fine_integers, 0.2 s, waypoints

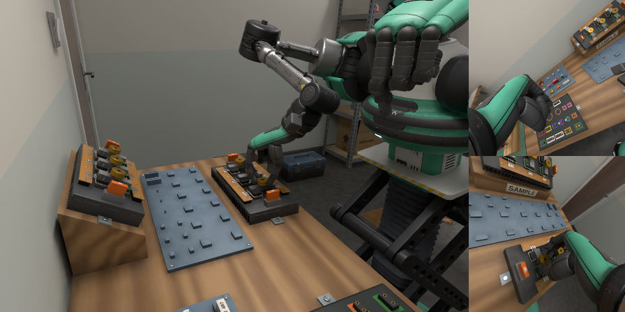R 428 -61 72, 1 -1 -100, 63 -78 2, 18, tips 15 30 124, 23 64 125, 6 63 124, -10 42 56, -22 42 51. L 431 243 305, 0 0 -100, -100 1 0, 0, tips 21 -44 81, 17 -48 125, 6 -43 74, -10 -40 66, -22 -38 60. Base. Camera 736 500 387, -36 -85 -38, -92 39 0
42827,-6055,7159,29446,10464,74,1808,1535,3028,12401,2344,6405,12471,581,6267,12414,-1005,4223,5618,-2171,4164,5110,43132,24289,30541,-22047,22350,-24,0,2077,-4367,8056,1716,-4794,12458,608,-4326,7412,-993,-4000,6648,-2242,-3842,5995,0,0,0

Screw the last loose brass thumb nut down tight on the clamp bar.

42823,-6050,7324,30974,4114,-121,405,1635,3228,12401,2344,6305,12471,581,6167,12414,-1055,4177,5676,-2132,4164,5108,43110,24277,30559,-22047,22354,-37,0,2116,-4384,8048,1705,-4801,12466,606,-4326,7403,-991,-4001,6639,-2241,-3842,5987,-3,-7,-2
